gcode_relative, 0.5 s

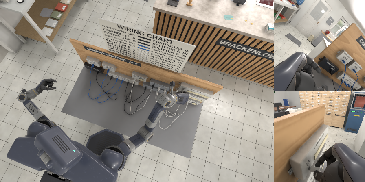R 623 -493 289, 58 -2 -81, 9 -99 9, 0, tips 14 37 123, 18 58 125, 7 45 63, -10 43 56, -22 42 50. L 397 440 181, 34 -93 -15, -94 -35 0, 19, tips 15 -23 124, 15 -71 125, 6 -43 74, -10 -40 66, -21 -39 60. Base. Camera 181 -307 1402, 30 10 -95, 33 -94 0

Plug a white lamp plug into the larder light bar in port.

T1 G91 G1 X-5.8 Y-4.8 Z0.3 A0.0 B-0.1 C0.9 S0.0
T1 M100 (thumb) 0.9 -7.5 4.0
T1 M100 (index) -1.4 6.9 4.0
T2 G91 G1 X0.4 Y0.1 Z-0.2 A0.0 B0.0 C0.0 S18.6
M100 (base) 0.1 0.0 0.0
